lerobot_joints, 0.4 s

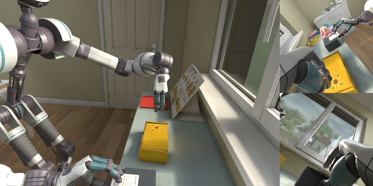R joints 17 55 -21 112 -96 -32 141, 681 -331 878, 91 17 -38, 38 7 92, 35, tips 21 31 153, 30 86 154, 6 85 155. L joints 82 35 -49 94 83 -74 -31, 752 56 956, 1 -7 -100, -23 97 -7, 0, tips 21 -52 152, 30 -64 155, 6 -60 153. Torso joints 450. Base. Camera 858 -682 1346, -24 89 -39, 96 27 1
{"right_j1.pos": 17.5, "right_j2.pos": 55.0, "right_j3.pos": -21.5, "right_j4.pos": 112.3, "right_j5.pos": -95.6, "right_j6.pos": -32.4, "right_j7.pos": 140.5, "right_grip.pos": 29, "right_thumb_x.pos": 21.2, "right_thumb_y.pos": 30.5, "right_thumb_z.pos": 153.4, "right_index_x.pos": 29.9, "right_index_y.pos": 85.6, "right_index_z.pos": 154.5, "right_middle_x.pos": 5.9, "right_middle_y.pos": 85.5, "right_middle_z.pos": 154.5, "left_j1.pos": 81.6, "left_j2.pos": 34.8, "left_j3.pos": -49.0, "left_j4.pos": 94.4, "left_j5.pos": 83.3, "left_j6.pos": -73.9, "left_j7.pos": -31.2, "left_grip.pos": 0, "left_thumb_x.pos": 21.0, "left_thumb_y.pos": -52.3, "left_thumb_z.pos": 152.1, "left_index_x.pos": 30.3, "left_index_y.pos": -63.6, "left_index_z.pos": 154.5, "left_middle_x.pos": 5.6, "left_middle_y.pos": -60.0, "left_middle_z.pos": 152.9, "t1.pos": 450.0, "forward.pos": 0.0, "left.pos": 0.0, "turn_left.pos": 0.0}

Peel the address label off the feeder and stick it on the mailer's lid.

{"right_j1.pos": 17.5, "right_j2.pos": 55.0, "right_j3.pos": -21.5, "right_j4.pos": 112.2, "right_j5.pos": -95.7, "right_j6.pos": -32.5, "right_j7.pos": 140.6, "right_grip.pos": 19, "right_thumb_x.pos": 21.3, "right_thumb_y.pos": 37.5, "right_thumb_z.pos": 153.4, "right_index_x.pos": 29.9, "right_index_y.pos": 79.4, "right_index_z.pos": 154.5, "right_middle_x.pos": 6.0, "right_middle_y.pos": 79.1, "right_middle_z.pos": 154.5, "left_j1.pos": 81.5, "left_j2.pos": 34.8, "left_j3.pos": -49.0, "left_j4.pos": 94.4, "left_j5.pos": 83.4, "left_j6.pos": -73.9, "left_j7.pos": -31.2, "left_grip.pos": 0, "left_thumb_x.pos": 24.5, "left_thumb_y.pos": -71.9, "left_thumb_z.pos": 144.1, "left_index_x.pos": 28.7, "left_index_y.pos": -48.3, "left_index_z.pos": 148.1, "left_middle_x.pos": 6.6, "left_middle_y.pos": -57.0, "left_middle_z.pos": 150.9, "t1.pos": 450.0, "forward.pos": -0.1, "left.pos": 0.0, "turn_left.pos": 0.0}
